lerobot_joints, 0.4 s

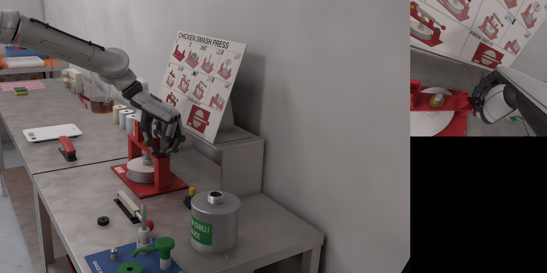R joints -9 13 101 -44 45 43, 694 41 144, 0 1 -100, 90 -44 0, 19, tips 17 46 176, 35 84 178, 9 89 178, -15 61 79, -31 60 72. Torso joints 409. Base. Camera 186 -1100 615, 47 82 -33, 87 -49 2
{"j1.pos": -8.7, "j2.pos": 13.0, "j3.pos": 100.7, "j4.pos": -43.7, "j5.pos": 45.2, "j6.pos": 43.4, "grip.pos": 14, "thumb_x.pos": 17.0, "thumb_y.pos": 45.9, "thumb_z.pos": 175.7, "index_x.pos": 34.8, "index_y.pos": 84.1, "index_z.pos": 177.7, "middle_x.pos": 8.9, "middle_y.pos": 88.6, "middle_z.pos": 177.8, "ring_x.pos": -14.7, "ring_y.pos": 60.7, "ring_z.pos": 79.5, "little_x.pos": -31.2, "little_y.pos": 59.5, "little_z.pos": 71.8, "t1.pos": 409.1, "forward.pos": 0.0, "left.pos": 0.0, "turn_left.pos": 0.0}

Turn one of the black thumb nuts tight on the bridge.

{"j1.pos": -11.1, "j2.pos": 15.0, "j3.pos": 98.1, "j4.pos": -52.0, "j5.pos": 54.4, "j6.pos": 54.4, "grip.pos": 3, "thumb_x.pos": 26.5, "thumb_y.pos": 72.7, "thumb_z.pos": 166.7, "index_x.pos": 30.8, "index_y.pos": 71.7, "index_z.pos": 173.1, "middle_x.pos": 7.6, "middle_y.pos": 72.6, "middle_z.pos": 170.8, "ring_x.pos": -15.0, "ring_y.pos": 61.1, "ring_z.pos": 79.0, "little_x.pos": -30.6, "little_y.pos": 59.5, "little_z.pos": 71.8, "t1.pos": 409.2, "forward.pos": 0.0, "left.pos": 0.0, "turn_left.pos": 0.0}
